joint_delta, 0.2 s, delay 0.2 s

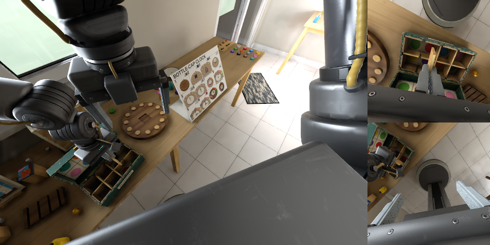R joints 137 3 -85 116 -71 44 -147, 317 5 445, 0 0 -100, 0 -100 0, 110. L joints 109 22 -119 131 -63 0 -125, 394 173 171, 0 1 -100, -66 75 1, 4. Torso joints 736. Base. Head -20 54. Camera 119 -25 662, 55 -20 -81, -34 -94 0

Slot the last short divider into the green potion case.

R500500501500500500501500 L419464481417511448438496 B500500500 E501500
